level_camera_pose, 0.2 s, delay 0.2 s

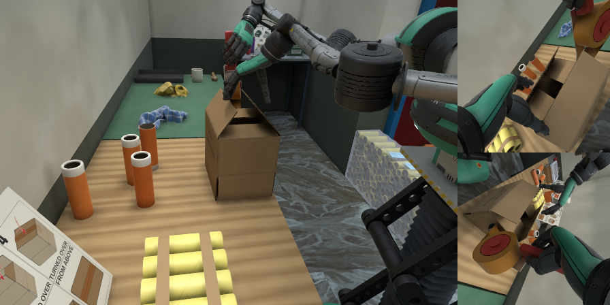R 18 220 1125, -58 81 3, 11 11 -99, 15, tips 17 34 123, 18 65 125, 3 62 125, -12 58 122, -28 59 108. L 66 275 875, 0 100 0, 95 0 -31, 96, tips 15 12 123, 21 -105 125, 4 -106 126, -13 -107 122, -28 -104 102. Base. Camera 599, 2 47 88, 100 -4 0
R504555531442581503511511401015t500500500i500500500m500500500r500500500l500500500 L517569469500600500595500469096t500500500i500500500m500500500r500500500l500500500 B500500500

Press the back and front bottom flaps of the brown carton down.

R505554531442582503511511401000t500537481i502473489m501490496r500498499 Lt500501500i500499500l500500501
